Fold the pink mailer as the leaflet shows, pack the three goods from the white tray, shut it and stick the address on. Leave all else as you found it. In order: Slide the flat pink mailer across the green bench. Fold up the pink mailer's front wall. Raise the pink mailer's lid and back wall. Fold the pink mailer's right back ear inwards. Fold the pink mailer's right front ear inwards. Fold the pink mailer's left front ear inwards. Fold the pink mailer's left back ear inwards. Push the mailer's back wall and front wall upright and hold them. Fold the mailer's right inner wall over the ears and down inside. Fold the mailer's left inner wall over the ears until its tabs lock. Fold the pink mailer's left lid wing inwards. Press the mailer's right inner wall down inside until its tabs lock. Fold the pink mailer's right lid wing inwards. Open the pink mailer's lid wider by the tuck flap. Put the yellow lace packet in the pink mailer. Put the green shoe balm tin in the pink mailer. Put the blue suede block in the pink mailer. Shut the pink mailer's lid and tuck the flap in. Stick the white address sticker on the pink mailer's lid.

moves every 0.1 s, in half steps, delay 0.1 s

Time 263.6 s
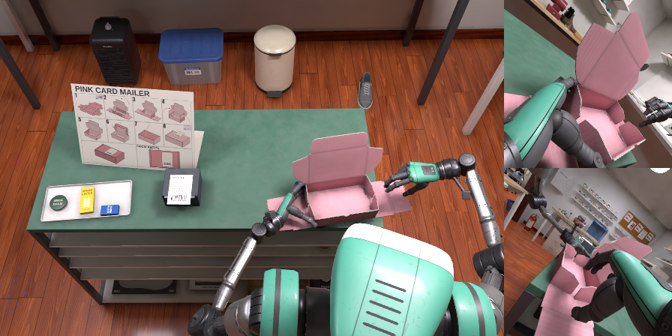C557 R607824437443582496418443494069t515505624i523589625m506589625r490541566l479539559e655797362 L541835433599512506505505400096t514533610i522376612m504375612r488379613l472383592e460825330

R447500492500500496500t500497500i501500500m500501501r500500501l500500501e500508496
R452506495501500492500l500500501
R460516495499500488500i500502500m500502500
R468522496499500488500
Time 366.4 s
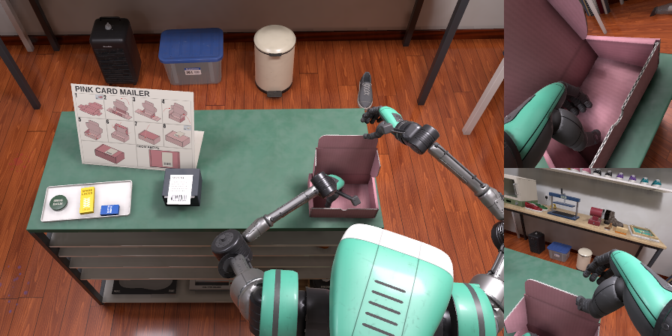C557 R578775464451584524503474596036t515521624i521572625m504572625r487573622l472575609e658767370 L557841439495599491448490415041t515481624i521424625m505425625r488424621l473422609e476805378

Li501492502
R500516504r500497500l500496500
R500536500t501508499i500496499m500498499e509508493
R502554496t500501500i500498500m500498500l500498500
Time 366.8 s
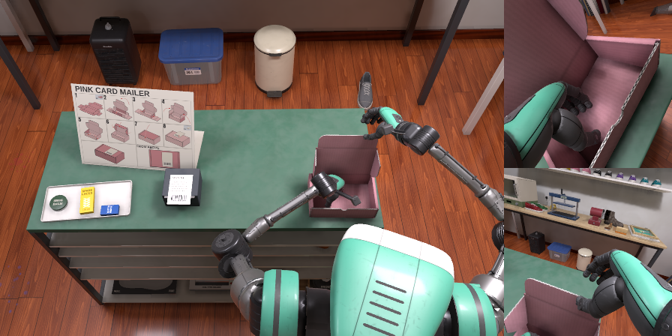C557 R578777464451584524503474596036t515521624i521572625m504572625r487572622l472573609e658767370 L557841439495599491449490415041t515481624i521425625m505425625r488424621l473422609e476805378

R504558496t500503500i500496500m500495500r500496500l500496500
R502548498t499502501i500497501
R502526502i500496500m500496500
Rt500501500i500499500m500499500 Li500491501
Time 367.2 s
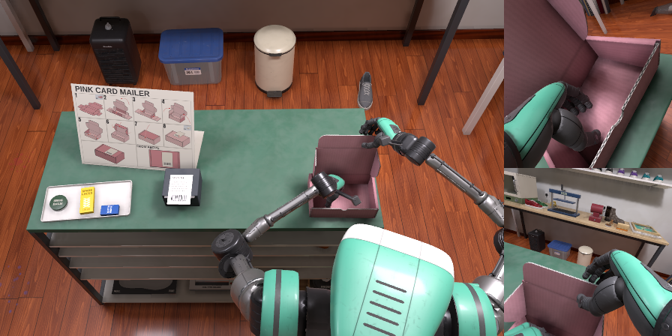C557 R578786462451584524503474596027t515526624i521568626m504568625r487568622l472569609e660771368 L557841439495599491449490415041t515481624i521425626m505425625r488424621l473422609e476806378

Rt501511497i499493498m500496499
Rt500502500i500498500m500498500r500497500l500498500
Rt500502500i500496500m500495500r500494500l500495500
Rt500500502i500498501l500495500
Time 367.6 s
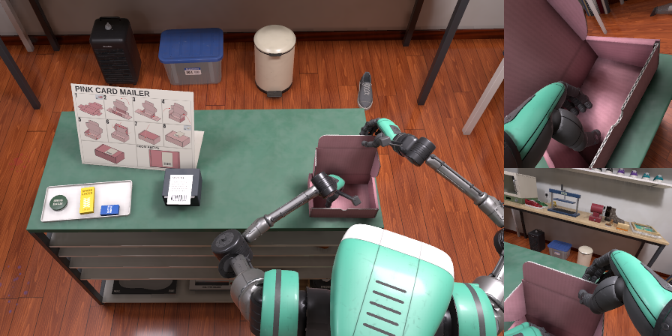C557 R578787462451584524503474596018t515532623i521563625m504565625r487566622l472568609e660771368 L558841439495599491449490415041t515481624i521425625m505425625r488424621l473422609e476806378

Ri500496500m500496500r500494500l500495500
Rt500503500i500496500m500495500r500494500l500495500
Rt500505500i500495500r500494500l500495500
Rt500506500i500496500m500495500r500494500l500495500 Li501491501
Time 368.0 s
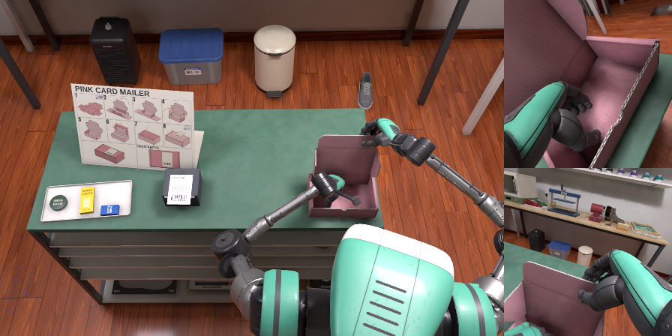C557 R578786462451584524503474596012t515533625i521559625m504559625r487558622l472561609e660771368 L558841439495599491448490415041t515481624i521425625m505425625r488424621l473422609e476806378

Ri500495500m500495500r500494500l500495500
Rt500505500i500495500m500495500l501495500
Rt500504500i500495500m500495500l501496500
Rt500509497i500496498m500499499r500498499l500496500
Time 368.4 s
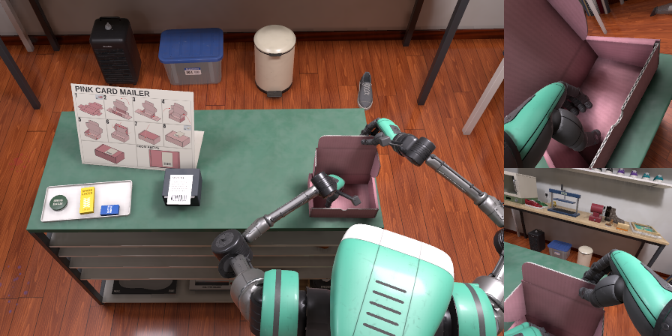C557 R578786462451584524503474596002t515538625i521555626m504553625r487551622l472555609e660771368 L557841439495599491449490415041t515481624i521425625m505425625r488424621l473422609e476806378

Rt502520491i499490495m500497497
Rt503530485i499485492m500495496
Rt503529485i499483492m500494496r501496498
R501506512506500501500t503528486m500493496r501495498
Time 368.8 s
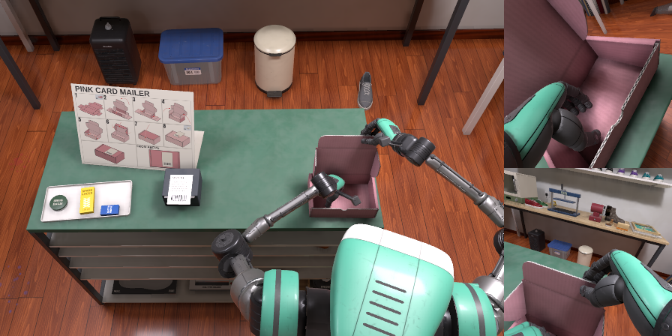C557 R578787462451584524503474597000t516541624i522555625m504553624r487551622l472552609e660771368 L557841439495599491449490415041t515481624i521425625m505425625r488424621l473422609e476806378

R501514528518500500500t502527487m500493497
R500524538528500499500i494483492
R498532538532500500500t500528486m501495498
R498540534532500500500i493481491
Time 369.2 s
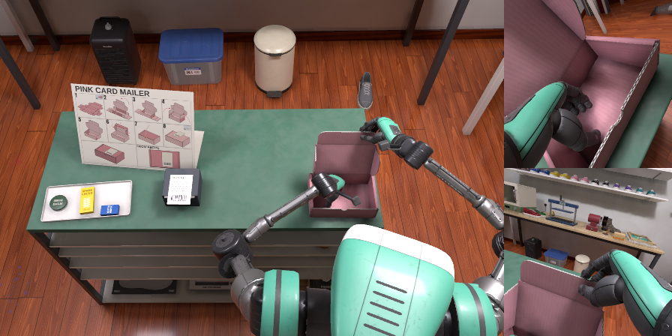C557 R579788467451580535503461592000t519542624i525556626m503552624r488549621l472552609e660774368 L557841439495599491449490415041t515481624i521425625m505425625r488424621l473422609e476806378

R498546532532500500500t499525487i495478490m501494497
R497552528528500499500 Li501492501
R494554521522500499500t496523489
R496558518514500498500i495475489m501492496r501495498l501498499
